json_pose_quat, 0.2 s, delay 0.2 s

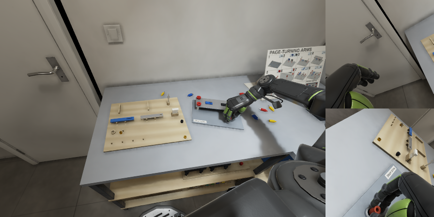R 367 -536 46, 0 0 -100, 30 95 0, 5, tips 15 36 125, 24 57 126, 6 56 125, -10 42 57, -22 42 52. L 377 271 376, 0 0 -100, -100 0 0, 96, tips 15 12 123, 21 -106 124, 4 -106 125, -13 -107 122, -28 -104 102. Base. Head -23 46. Camera 95 -33 575, 64 -27 -72, -39 -92 0
{"right": {"position": [0.367, -0.536, 0.046], "rotation": [0.000, -0.151, -0.988, -0.001], "gripper": 0.005, "thumb": [0.015, 0.036, 0.125], "index": [0.024, 0.057, 0.126], "middle": [0.006, 0.056, 0.125], "ring": [-0.010, 0.042, 0.057], "little": [-0.022, 0.042, 0.052]}, "left": {"position": [0.377, 0.271, 0.376], "rotation": [0.000, 0.708, -0.706, 0.000], "gripper": 0.096, "thumb": [0.015, 0.012, 0.123], "index": [0.021, -0.106, 0.124], "middle": [0.004, -0.106, 0.125], "ring": [-0.013, -0.107, 0.122], "little": [-0.028, -0.104, 0.102]}, "base": [0.000, 0.000, 0.000], "head": [-0.400, 0.798]}

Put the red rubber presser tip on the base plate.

{"right": {"position": [0.367, -0.535, 0.044], "rotation": [0.002, -0.152, -0.988, 0.000], "gripper": 0.000, "thumb": [0.016, 0.043, 0.122], "index": [0.023, 0.052, 0.125], "middle": [0.006, 0.052, 0.124], "ring": [-0.011, 0.042, 0.057], "little": [-0.021, 0.041, 0.053]}, "left": {"position": [0.377, 0.272, 0.376]}}
